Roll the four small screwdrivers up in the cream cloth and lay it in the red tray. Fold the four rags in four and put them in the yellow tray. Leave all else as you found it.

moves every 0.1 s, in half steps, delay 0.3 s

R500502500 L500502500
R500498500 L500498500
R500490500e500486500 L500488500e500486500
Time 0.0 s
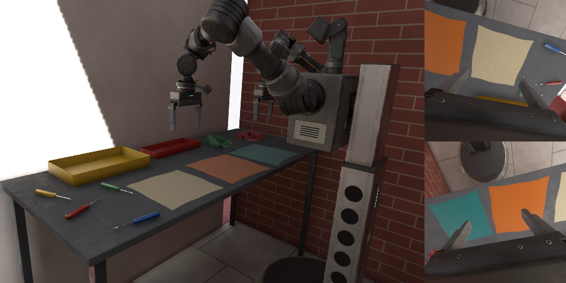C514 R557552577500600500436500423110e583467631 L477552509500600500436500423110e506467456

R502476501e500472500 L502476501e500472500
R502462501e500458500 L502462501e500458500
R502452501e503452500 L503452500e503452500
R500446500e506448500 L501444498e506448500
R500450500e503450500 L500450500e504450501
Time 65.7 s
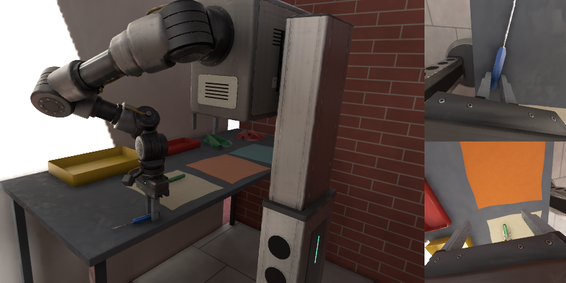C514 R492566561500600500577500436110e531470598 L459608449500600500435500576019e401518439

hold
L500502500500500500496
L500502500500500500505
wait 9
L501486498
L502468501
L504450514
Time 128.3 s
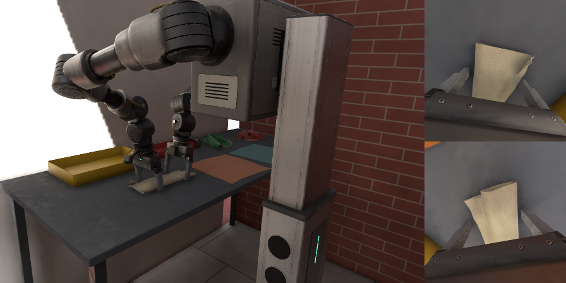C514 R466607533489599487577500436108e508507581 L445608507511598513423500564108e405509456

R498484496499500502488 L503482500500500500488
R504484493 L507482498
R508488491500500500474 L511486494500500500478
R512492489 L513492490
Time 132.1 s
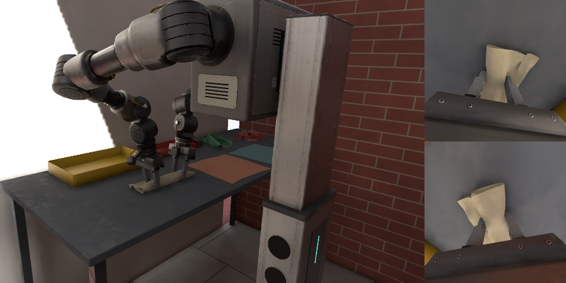C514 R468608530489598487577500436041e508507581 L448608505511598513423500564041e405510456

L501502498500500500497
R500502500500500500497
L500504500500500500497
hold
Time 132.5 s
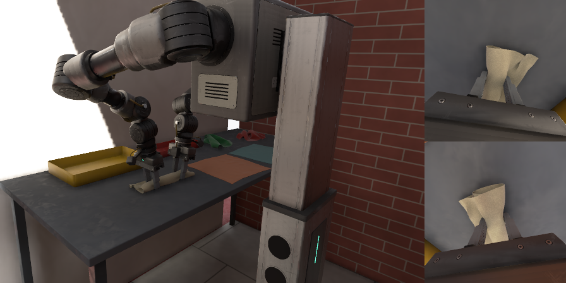C514 R468608530489598487577500436036e508507581 L448608505511598513423500564036e405510456

hold
hold
hold
L500504500
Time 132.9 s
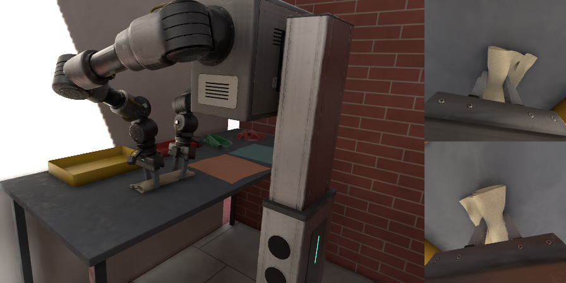C514 R468607530488598486577500436035e508507581 L448607505511598513423500564034e405509456

hold
hold
hold
hold
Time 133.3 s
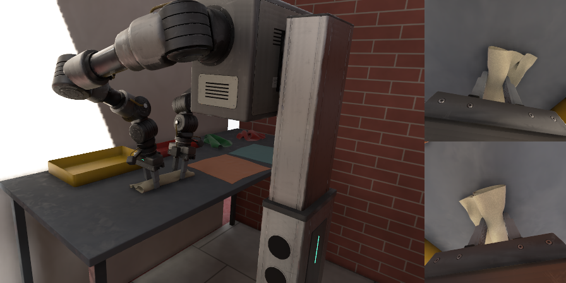C514 R468607530489598486577500436035e508507581 L448607505511598513423500564034e405509456

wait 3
R502500501 L500498500
R502494501 L500492500
R499484502 L500484503
R499478502 L500478503502498501497
R497472500502500501500 L499474502503498503500
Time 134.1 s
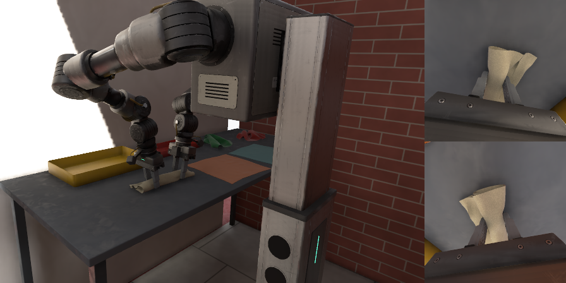C514 R469607530489598486577500436035e508507581 L448607505511598513423500564031e405509456

R496474502505500504500 L496474502503500505497
R493474505508500509500 L493474505506500508500
R492476506509500511497 L492474509509500511497
R491476508511500512500 L491476508510500513500
